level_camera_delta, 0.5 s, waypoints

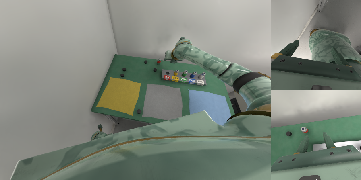R 250 472 512, 5 82 56, 100 0 -9, 48. L -204 792 -2, -1 100 0, 97 1 24, 110. Base. Camera 1351, 0 88 48, 100 0 0

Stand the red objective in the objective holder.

R450519560500487499500 L500500500 B500500500
